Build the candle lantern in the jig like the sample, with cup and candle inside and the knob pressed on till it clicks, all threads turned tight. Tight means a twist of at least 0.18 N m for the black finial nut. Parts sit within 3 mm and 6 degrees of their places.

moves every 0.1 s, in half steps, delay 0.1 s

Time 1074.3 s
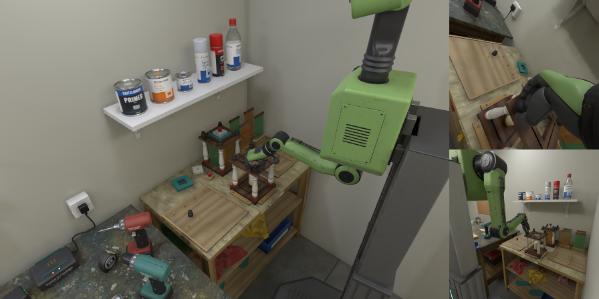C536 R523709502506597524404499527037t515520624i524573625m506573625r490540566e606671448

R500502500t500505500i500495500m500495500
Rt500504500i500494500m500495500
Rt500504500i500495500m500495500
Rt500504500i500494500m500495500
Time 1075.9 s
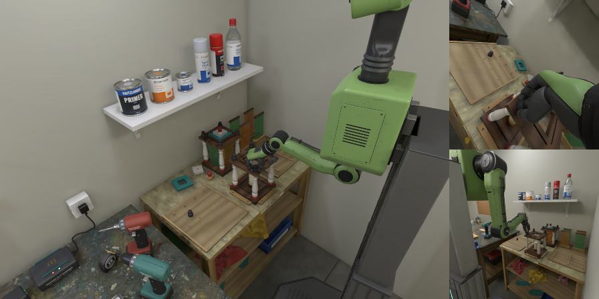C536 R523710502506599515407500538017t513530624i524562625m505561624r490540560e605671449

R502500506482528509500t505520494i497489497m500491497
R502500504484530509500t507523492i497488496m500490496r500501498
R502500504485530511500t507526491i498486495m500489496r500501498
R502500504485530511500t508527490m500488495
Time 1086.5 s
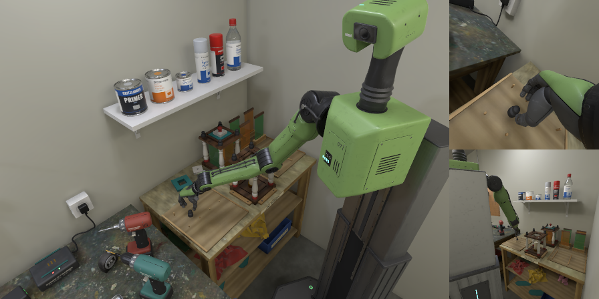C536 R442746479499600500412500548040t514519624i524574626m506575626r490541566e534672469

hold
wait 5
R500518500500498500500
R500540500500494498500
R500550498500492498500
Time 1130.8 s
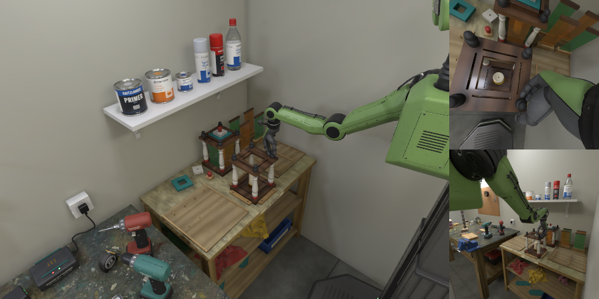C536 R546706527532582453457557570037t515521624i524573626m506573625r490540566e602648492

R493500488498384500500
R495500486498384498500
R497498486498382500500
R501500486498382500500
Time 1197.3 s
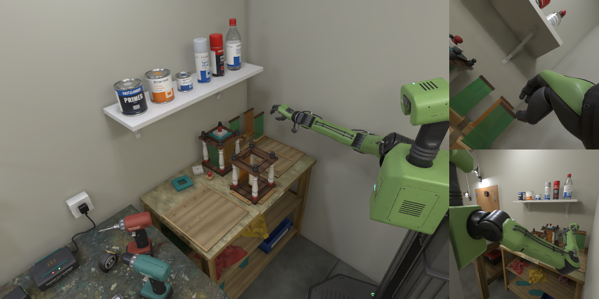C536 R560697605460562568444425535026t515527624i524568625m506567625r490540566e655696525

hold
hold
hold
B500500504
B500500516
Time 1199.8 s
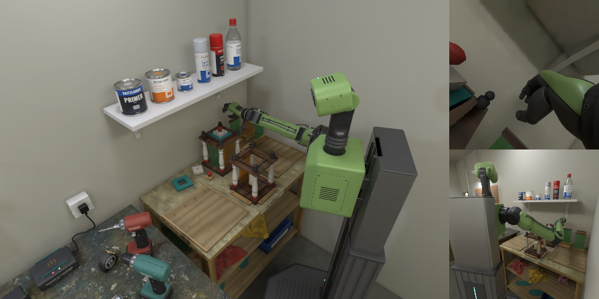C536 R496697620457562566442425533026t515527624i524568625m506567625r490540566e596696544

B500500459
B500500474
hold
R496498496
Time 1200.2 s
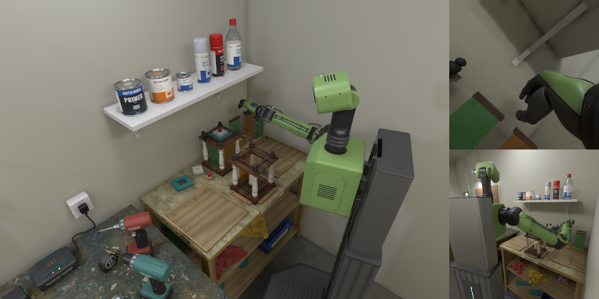C536 R516697629464562569446425539026t515527624i524568625m506567625r490540566e606695543

hold
hold
hold
hold
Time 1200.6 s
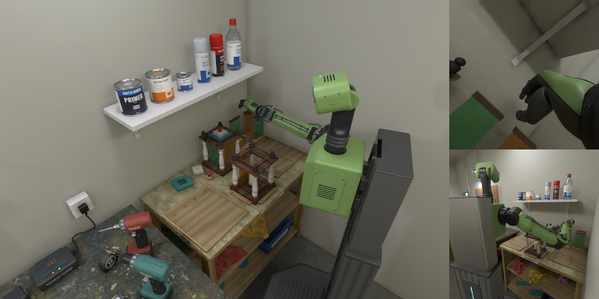C536 R515697628464562569446425539026t515527624i524568625m506567625r490540566e606696543

R516502507
R537504518
R568506529498498498500
R588504536496494494500
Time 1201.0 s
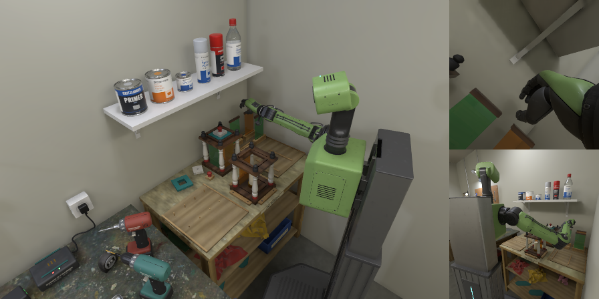C536 R518697630464562569446425539026t515527624i524568625m506567625r490540566e609693544

R594494533494490492500
R585482528489486489500
R563472515483484485500
R536470504479482483500
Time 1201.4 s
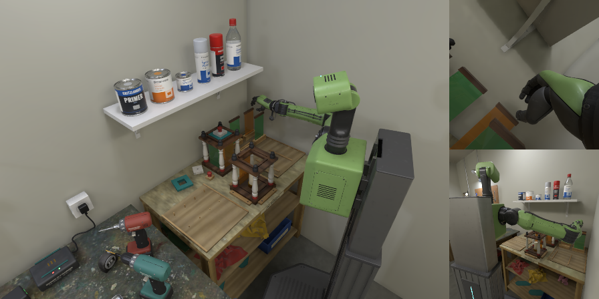C536 R537697637463567564439430538026t515527624i524568625m506567625r490540566e624673548

R510472494475482481500
R491480488471484477500
R479490485467488476500
R475500489463494474500
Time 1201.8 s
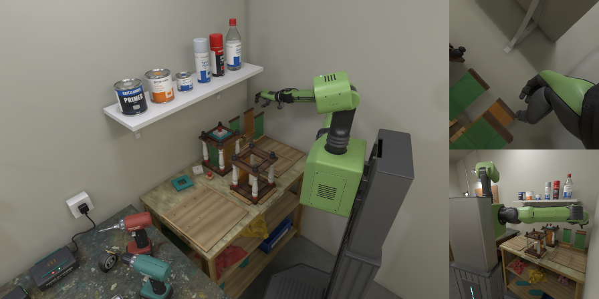C536 R541692636466582546425447540026t515527624i524568625m506567625r490540566e621645552

R478510497463504474500
R484518507463512476500
R495526514465520478500
R505530518469526482500
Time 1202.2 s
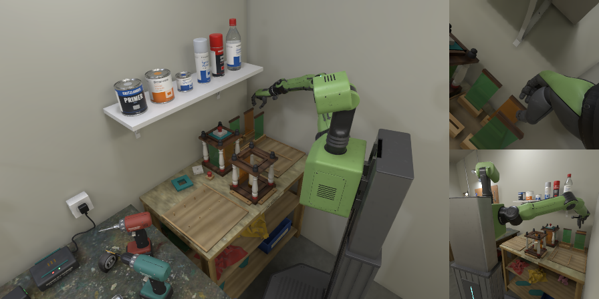C536 R538694634482596522419473552026t515527624i524568625m506567625r490540566e601630553

R515526517477524487500
R519518515486520493500
R514508509
hold
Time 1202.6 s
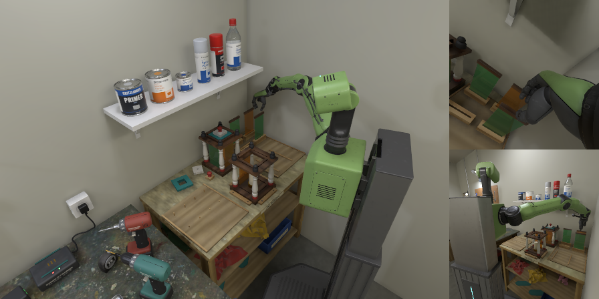C536 R540700636494600506427492567026t515527624i524568625m506567625r490540566e588634554

hold
hold
hold
R502502502500500498500
R502504502
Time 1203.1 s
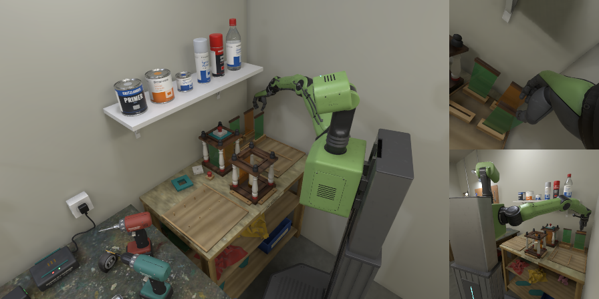C536 R541700637495600506427492568026t515527624i524568625m506567625r490540566e588634554

hold
hold
hold
R500504498
R500518500e500518500
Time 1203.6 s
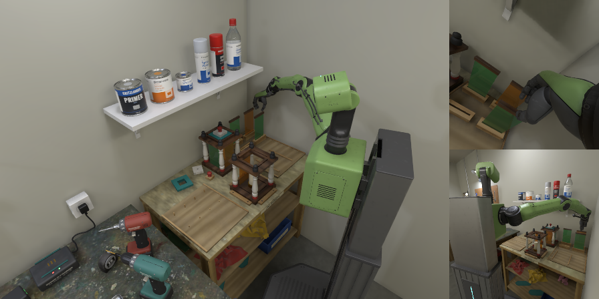C536 R541701637496600506428493569026t515527624i524568625m506567625r490540566e587634554

R500534500e500538500
R500544502e498548500
R498542502e498542500
R498532500e498532500
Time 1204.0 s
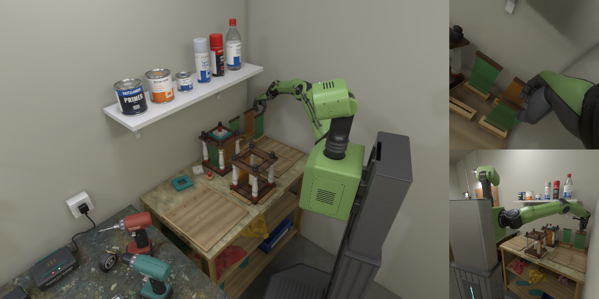C536 R541707637496600506427493568026t515527624i524568625m506567625r490540566e587641554

hold
hold
hold
hold
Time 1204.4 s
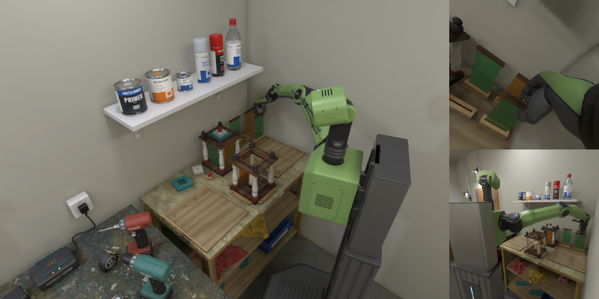C536 R541711637496600506428493569026t515527624i524568625m506567625r490540566e587645554

hold
Rt500505500i500496500m500496500
hold
Ri500496500m500496500
Rt500504500i500496500m500496500
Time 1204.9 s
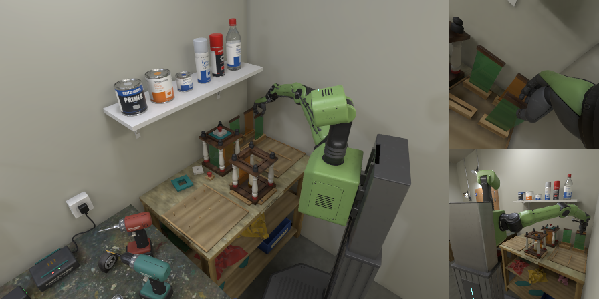C536 R541711637496600506427493569018t515531624i524564625m506564625r490540566e587645554

Ri500496500m500496500
Rt500503500i500496500m500496500
Rt500504500i500496500m500496500
Ri500496500m500496500
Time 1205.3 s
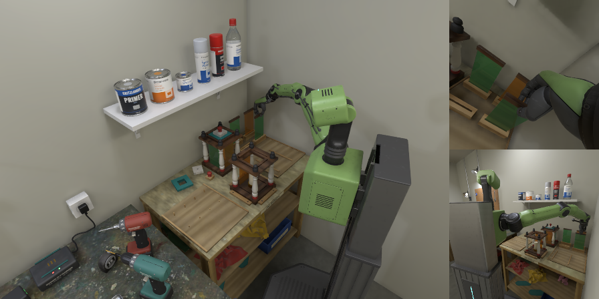C536 R541711637496600506428493569011t516534624i524560625m506560625r490540566e587645554

Rt499499500i500495500m501500500
Rt500504499i499499500m500498499
Rt501513496i499496498m500495497r500501498
Rt502521493i498494497m499492496r500500497
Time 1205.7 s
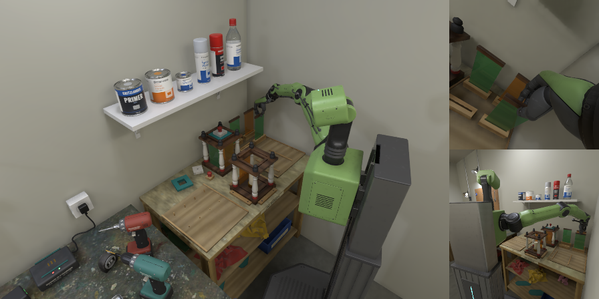C536 R541711637496600506428493569010t515534625i524558626m506558625r490540566e587645554

Rt502520492i498492496m499491496
Rt502519493i498490497m499490496r500500497
Rm500490496r500500497
hold
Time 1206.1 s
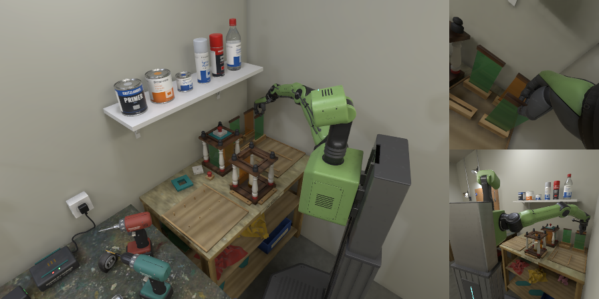C536 R541711637496600506427493568007t515536624i523558625m505558625r490540562e587645554

R500500500r500501497
Rr500497498
hold
hold
hold
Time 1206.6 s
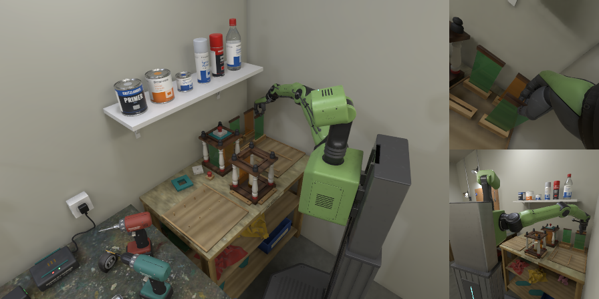C536 R541711637496600506427493569007t515536624i524558626m507558625r490538559e587645554

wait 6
R500496500e500494500
R500482500e500482500
R500464500e500468500
R500454498e500458500
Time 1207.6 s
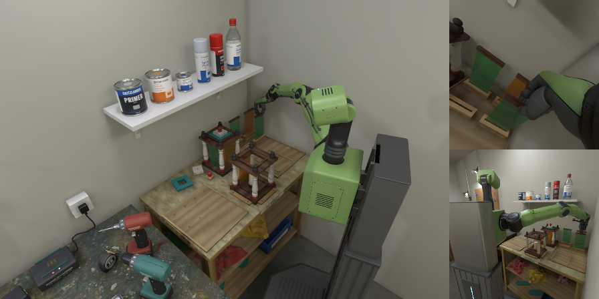C536 R541710637496600506427493568007t515536624i524558626m507558625r490537559e587644554

R500454498e500456500
R500466498e500462500
Re500480500
R500498500
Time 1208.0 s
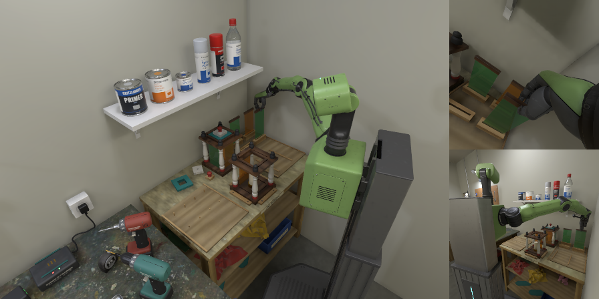C536 R541701637496600506427493568007t515536624i524558626m507558625r490537559e587635554

hold
hold
hold
R485490485498494502500
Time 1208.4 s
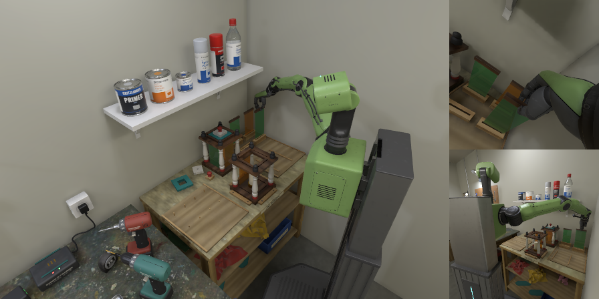C536 R541701637496600506427493569007t515536624i524558626m507558625r490537559e587635554

R470484467494488504500
R457482442488480507500
R450482422484472507500
R451486408482468507500
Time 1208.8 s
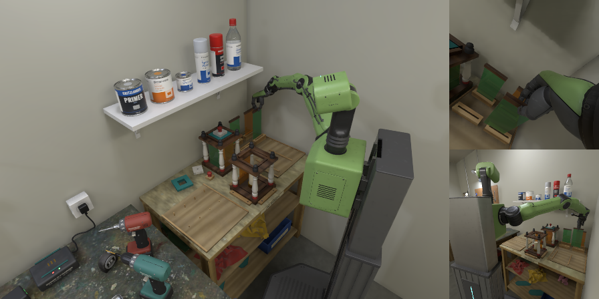C536 R536699631493600501422494563007t516536624i524558626m507558625r490537559e588631553

R455490402480468505500
R461492398478468505500
R465486398480470507500
R467480398482470507500
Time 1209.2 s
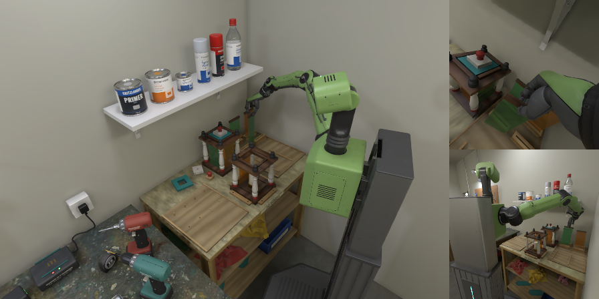C536 R526696610490598485410498544007t516536624i524558626m507558625r490537559e590625552

R469472397484472507500
R469462401486472509500
R467452406491474510500
R466440416497476512500
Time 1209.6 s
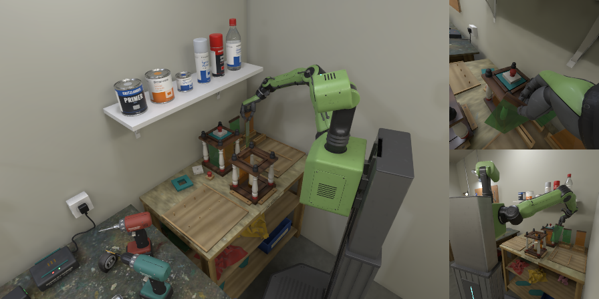C536 R518691589490596473403496524007t516536624i524558626m507558625r490537559e594619550

R464424426505478514500
R464418430513478515500
R467418432519476515500
R475426431521474515500
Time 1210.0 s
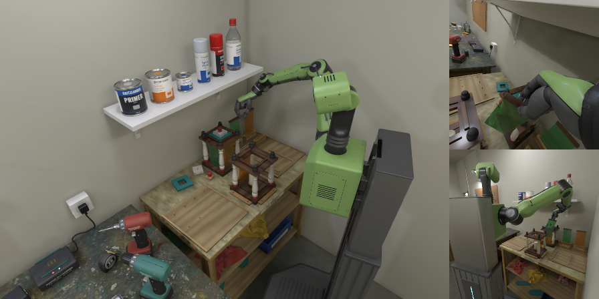C536 R510676573485595474401487507007t516536624i524558626m507558625r490537559e597611546

R483436431523474513500
R489448434523472511500
R495460436522472509500
R499468438522472507500
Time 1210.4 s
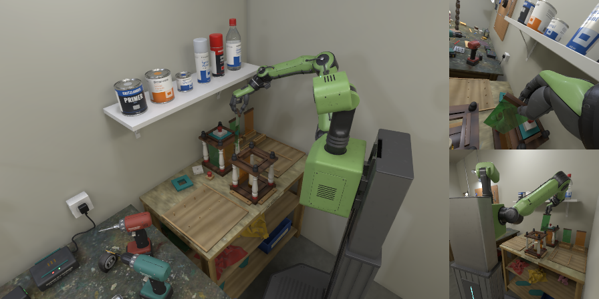C536 R506663559480597487403479485007t516536624i524558626m507558625r490537559e600602540

R503476442522472505500
R504482452518476503500
R504490466512484501500
R503496482506492500500
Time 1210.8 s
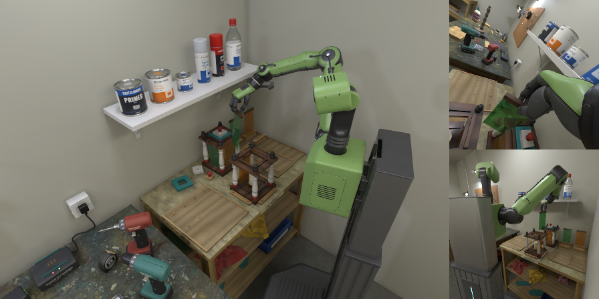C536 R506657547478598499410480462007t516536624i524558626m507558625r490537559e602595534

hold
hold
hold
R502494500e502496502
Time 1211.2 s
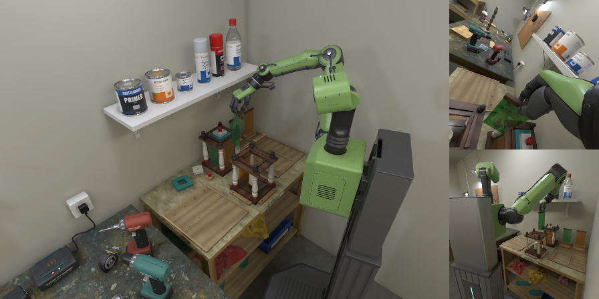C536 R506657545478598500411481459007t516536624i524558626m507558625r490537559e602594533

R500480500e502482502
R500464500e502466502
R500452498e502456500
R500450498e502456498
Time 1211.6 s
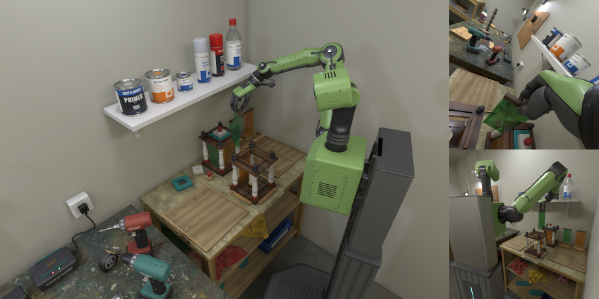C536 R506653546478598500411480460007t516536624i524558626m507558625r490537559e602591533

R500454500e502458500
R500468500e500464504
R500486500e498480504
Re500494504
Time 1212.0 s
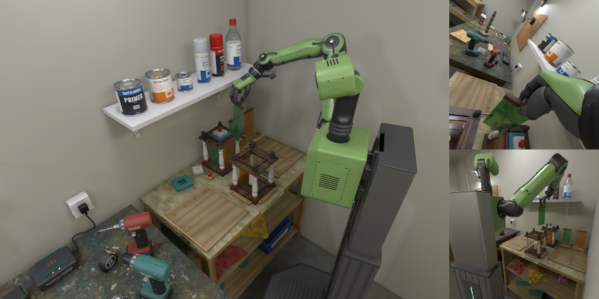C536 R506643545478598500411480460007t516536624i524558626m507558625r490537559e602582533

R500500500
hold
hold
B500500501
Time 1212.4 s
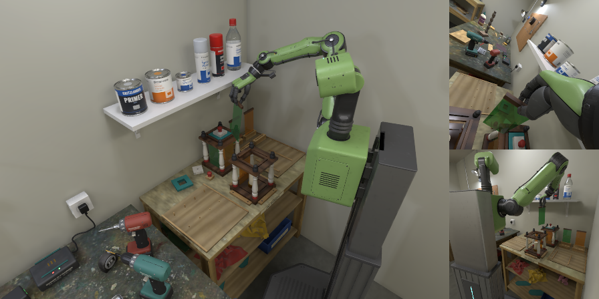C536 R506643545479598500411480460007t516536624i524558626m507558625r490537559e602581533

B500500509
B500500522
B500500528
R498500496 B500500521
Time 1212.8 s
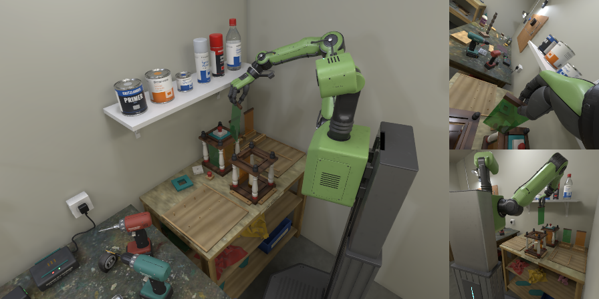C536 R503643543478598500412480457007t516536624i524558626m507558625r490537559e599581533

R500500498
hold
R504498502
hold
